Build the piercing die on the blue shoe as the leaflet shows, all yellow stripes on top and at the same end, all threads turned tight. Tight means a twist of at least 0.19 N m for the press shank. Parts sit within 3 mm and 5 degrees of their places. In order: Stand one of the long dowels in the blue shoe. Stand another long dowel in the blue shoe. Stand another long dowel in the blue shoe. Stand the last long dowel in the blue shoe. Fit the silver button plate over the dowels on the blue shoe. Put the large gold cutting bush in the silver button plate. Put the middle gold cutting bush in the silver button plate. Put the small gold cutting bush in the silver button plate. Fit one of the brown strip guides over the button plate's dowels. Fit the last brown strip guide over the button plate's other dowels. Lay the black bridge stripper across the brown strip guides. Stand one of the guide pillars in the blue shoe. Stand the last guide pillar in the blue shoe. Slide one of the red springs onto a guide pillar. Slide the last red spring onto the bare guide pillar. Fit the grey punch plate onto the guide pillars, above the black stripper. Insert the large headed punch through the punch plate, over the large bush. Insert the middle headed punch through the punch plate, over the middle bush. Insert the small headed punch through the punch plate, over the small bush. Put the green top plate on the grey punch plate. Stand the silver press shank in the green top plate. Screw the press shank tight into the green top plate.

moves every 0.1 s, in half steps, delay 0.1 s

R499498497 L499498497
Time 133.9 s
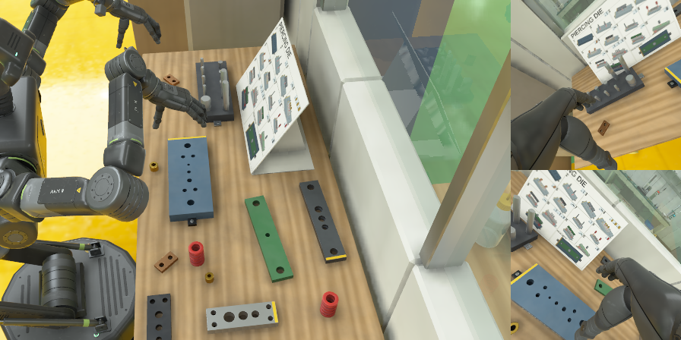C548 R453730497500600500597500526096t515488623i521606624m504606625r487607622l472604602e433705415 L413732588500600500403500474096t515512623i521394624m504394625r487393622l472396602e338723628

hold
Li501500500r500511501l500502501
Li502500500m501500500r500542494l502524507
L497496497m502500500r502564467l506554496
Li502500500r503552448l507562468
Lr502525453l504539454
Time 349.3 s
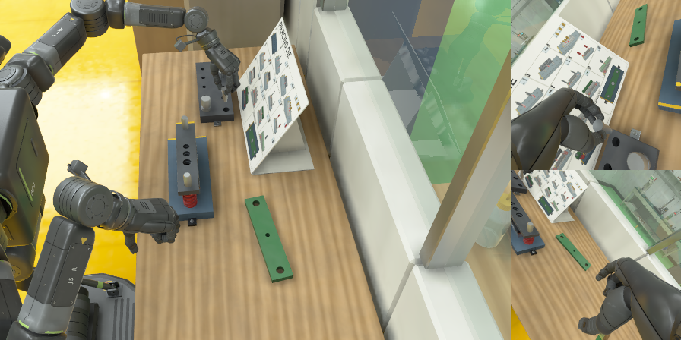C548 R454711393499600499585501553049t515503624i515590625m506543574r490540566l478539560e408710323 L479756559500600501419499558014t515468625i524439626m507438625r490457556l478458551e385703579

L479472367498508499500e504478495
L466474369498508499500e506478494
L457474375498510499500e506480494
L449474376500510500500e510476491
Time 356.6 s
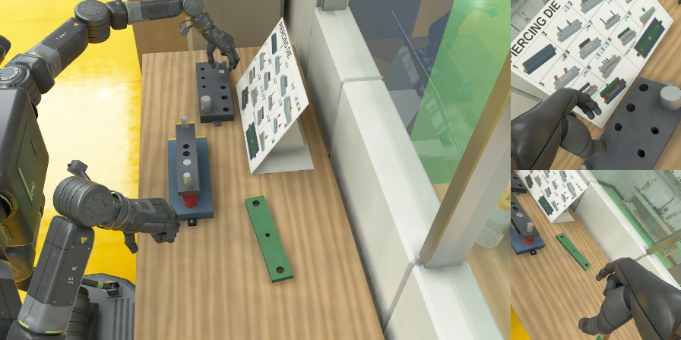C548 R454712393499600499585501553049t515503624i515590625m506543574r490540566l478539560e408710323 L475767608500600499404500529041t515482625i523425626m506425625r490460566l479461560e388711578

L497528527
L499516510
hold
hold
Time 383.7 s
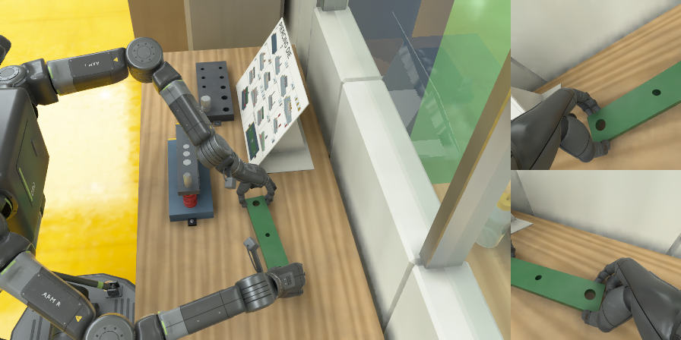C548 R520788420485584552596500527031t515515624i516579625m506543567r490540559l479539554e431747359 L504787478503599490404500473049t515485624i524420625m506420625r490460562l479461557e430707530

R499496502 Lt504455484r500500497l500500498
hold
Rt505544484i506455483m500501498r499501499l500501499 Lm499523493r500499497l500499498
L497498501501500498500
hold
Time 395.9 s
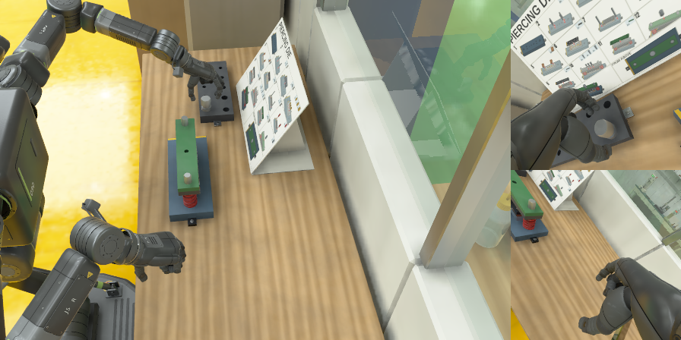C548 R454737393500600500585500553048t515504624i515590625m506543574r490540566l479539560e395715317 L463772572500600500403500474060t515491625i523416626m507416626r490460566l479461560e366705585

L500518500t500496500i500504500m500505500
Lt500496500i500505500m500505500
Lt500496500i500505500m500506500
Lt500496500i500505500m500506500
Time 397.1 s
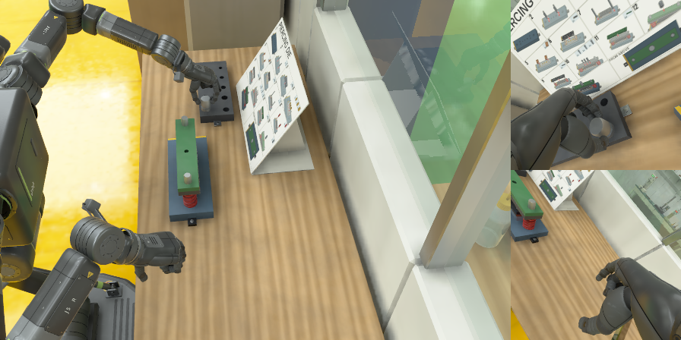C548 R454737393500600500585500553048t515504624i515590625m506543574r490540566l479539560e395715317 L464774572500600500403500474028t515477625i524434626m507434626r490460566l479461560e366706585

L499500497t500498500i500502500m500503499
Lt500493498i500504498m499508497r500500499l500500499
Lt501488497i499507497m499510497r500500497l500500497
Lt501486496i499508497l501500497
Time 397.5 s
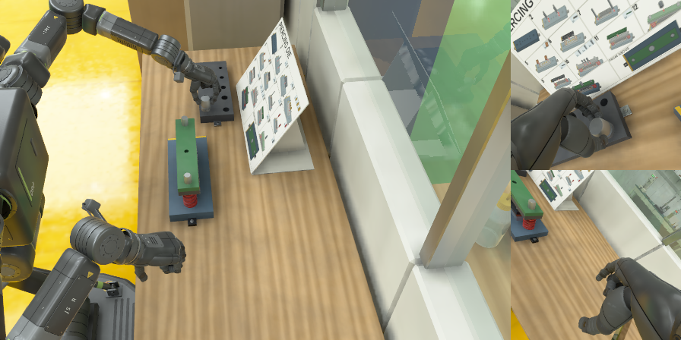C548 R454737393500600500585500553048t515504624i515590625m506543574r490540566l479539560e395715317 L464774572500600500403500474025t515476624i524436625m506435625r490460565l479461559e366706585

Lt502485496r500500497
Lm500508497r500500497l501499497
Lt502485496m500509497
L498484499i499508498r500500497
L499460497t502483496r500500497l500500498
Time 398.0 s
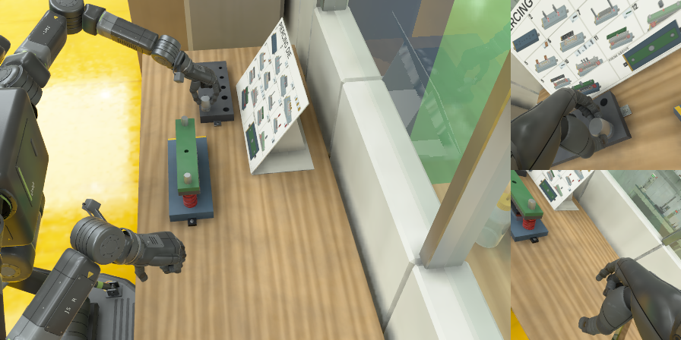C548 R454737393500600500585500553048t515504624i515590625m506543574r490540566l479539560e395715317 L464774572500600500403500474024t515475624i524436625m506436625r490460561l479460555e366706585

L505432480501496498500i498509498l500500498
L512412453501494498500t501483496r500499498l500500498
L524414419500492500500l500499498
L532430391502488501500
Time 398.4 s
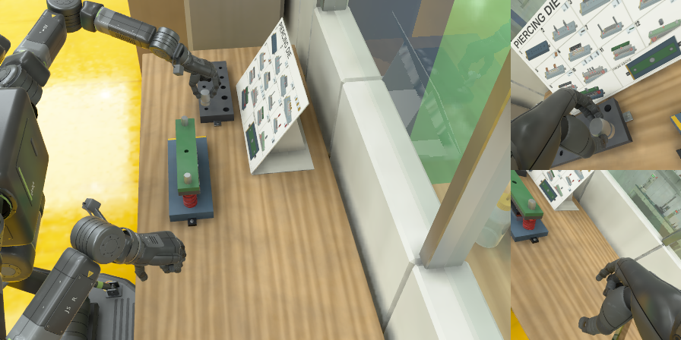C548 R454737393500600500585500553048t515504624i515590625m506543574r490540566l479539560e395715317 L465761566501600500404501471024t515475624i523436626m506436626r491460558l479460552e369702584

R501500498 L533450372502486501500r499499499e585452469
L523462364500486500500e589448459
L505464360500486500500
L483464362500486500500r500499499l500499499
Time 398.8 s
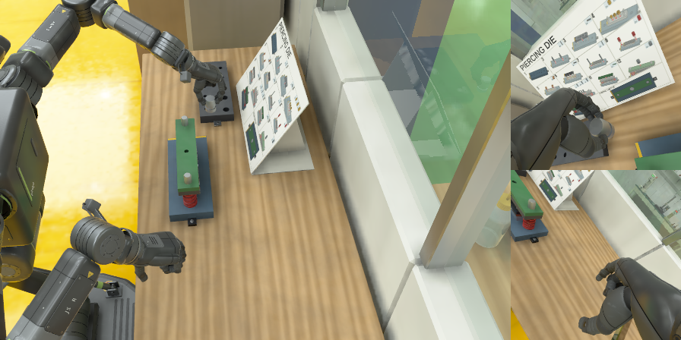C548 R455737393500600500585500553048t515504624i515590625m506543574r490540566l479539560e395715317 L471752540500600500407501462024t515475624i523436626m506436626r490459557l479459551e386692577

L463466366500488500500e567456449
L445468372500488500500e559454447
L442476388500488500500r500498499e553458447
L448486407497490501500e548470449
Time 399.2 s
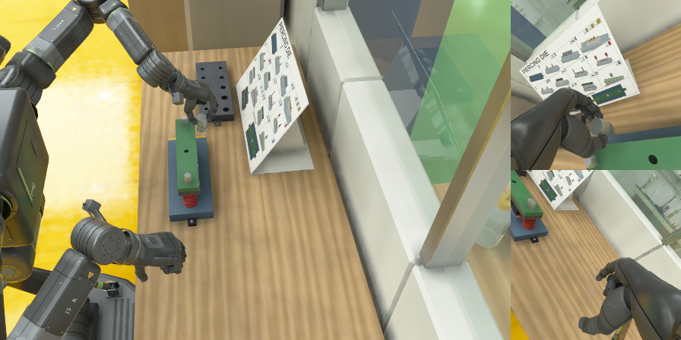C548 R454737392500600500585500553048t515504624i515590625m506543574r490540566l479539560e395715317 L463746513501600501411501454024t515475624i523436626m506436626r490458556l478458550e399684566

L461502435497492501500e537482460
L477518462e527492471
L488522485499498502500e516500484
Le506502494
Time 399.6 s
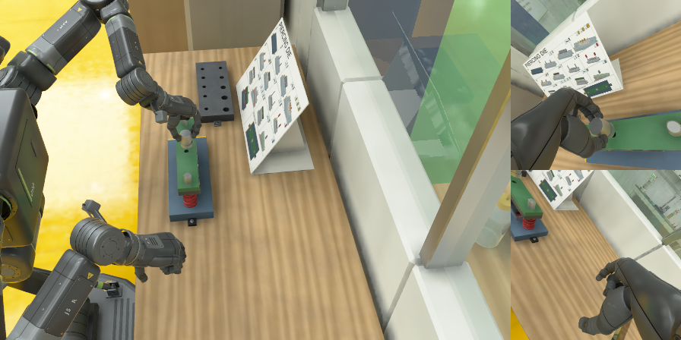C548 R454737392500600500585500553048t515504624i515590625m506543574r490540566l479539560e395715317 L456748501501600500413501450024t515475624i523436626m506436626r490457556l478458550e405681560

L497500501
hold
hold
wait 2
L499496504
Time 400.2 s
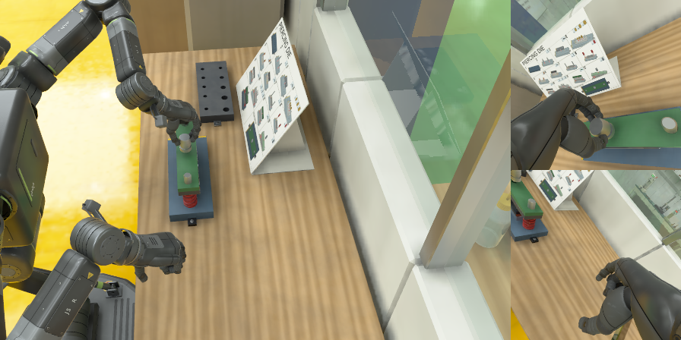C548 R454737392500600500585500553048t515504624i515590625m506543574r490540566l479539560e395715317 L456748500500600500413500450024t515475624i523436626m506436626r490457556l478458550e405682559

hold
hold
L497498501
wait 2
L499496504
L497494508
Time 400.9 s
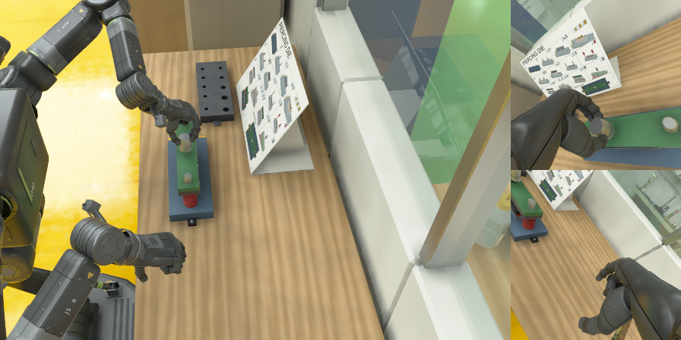C548 R454737392500600500585500553048t515504624i515590625m506543574r490540566l479539560e395715317 L456748501500600500413500450024t515475624i523436626m506436626r490457556l478458550e405682560

L495496507
L496500505
L497504501
L499504502t500483495i499509497
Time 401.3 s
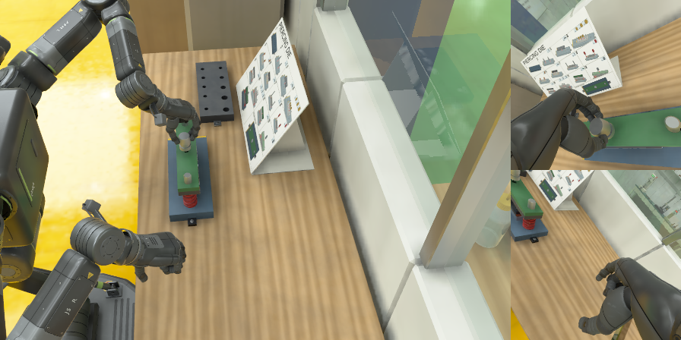C548 R454737392500600500585500553048t515504624i515590625m506543574r490540566l479539560e395715317 L455749502500600500414500450024t515475624i523436626m506436626r490457556l478458550e404682561

L500504500
L499504502
L497502501
hold
